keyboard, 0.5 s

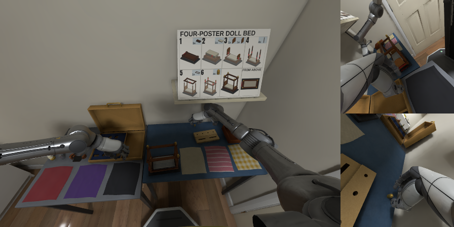R 210 742 621, 2 96 29, -100 0 7, 28, tips 15 28 134, 26 72 135, 7 73 135, -11 43 71. L -276 616 274, 1 100 0, -99 1 -10, 28, tips 15 -29 134, 25 -73 136, 6 -73 135, -11 -74 131. Base. Head -4 45. Camera 783, 0 71 70, 100 0 0

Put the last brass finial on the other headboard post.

R> f7 w1 x1 thumb 0 1 0 index 0 -2 1
